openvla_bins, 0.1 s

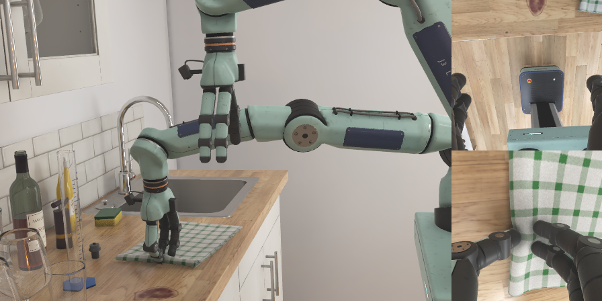R -158 256 1503, 5 93 35, 36 -35 87, 13, tips 0 -19 176, 15 17 178, -15 17 178. L -2 -14 1168, 5 98 18, 24 -19 95, 152, tips 0 92 177, 15 -91 178, -15 -91 178. Camera 1451, -5 -98 -18

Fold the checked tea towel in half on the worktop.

129 128 128 132 128 127 12 128 128 128 128 127 128 128 127 128 127 128 128 128 128 128 255 128 128 128 128 128 128 128 128 128
